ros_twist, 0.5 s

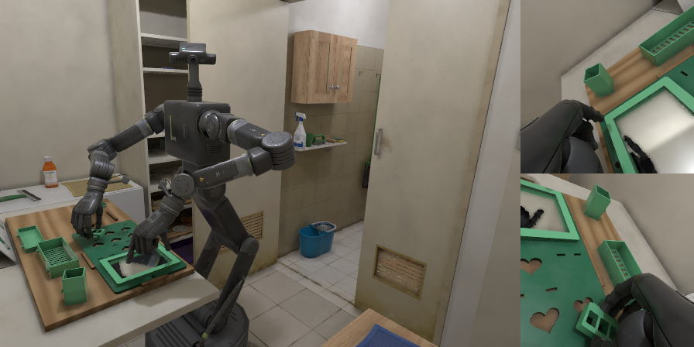R 454 73 913, 0 0 -100, 77 64 0, 32, tips 15 23 124, 21 68 125, 4 72 125, -12 67 121, -28 67 109. L 394 394 942, 0 -7 -100, -100 1 0, 72, tips 15 12 123, 15 -106 124, 6 -44 74, -10 -40 66, -22 -39 60. Base. Camera 745 1244 1426, -65 -71 -26, -74 67 3

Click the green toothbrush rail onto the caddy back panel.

right_twist: {linear: {x: 0.000, y: 0.000, z: 0.000}, angular: {x: 0.00, y: 0.00, z: 0.00}}
right_gripper: {position: 0.017}
right_thumb: {thumb_x: 0.000, thumb_y: 0.000, thumb_z: 0.000}
right_index: {index_x: 0.000, index_y: 0.000, index_z: 0.000}
right_middle: {middle_x: 0.000, middle_y: 0.000, middle_z: 0.000}
right_ring: {ring_x: 0.000, ring_y: 0.000, ring_z: 0.000}
right_little: {little_x: 0.000, little_y: 0.000, little_z: 0.000}
left_twist: {linear: {x: 0.000, y: 0.000, z: 0.000}, angular: {x: 0.00, y: 0.00, z: 0.00}}
left_gripper: {position: 0.072}
left_thumb: {thumb_x: 0.000, thumb_y: 0.000, thumb_z: 0.000}
left_index: {index_x: 0.000, index_y: 0.000, index_z: 0.000}
left_middle: {middle_x: 0.000, middle_y: 0.000, middle_z: 0.000}
left_ring: {ring_x: 0.000, ring_y: 0.000, ring_z: 0.000}
left_little: {little_x: 0.000, little_y: 0.000, little_z: 0.000}
cmd_vel: {linear: {x: 0.000, y: 0.000}, angular: {z: 0.000}}
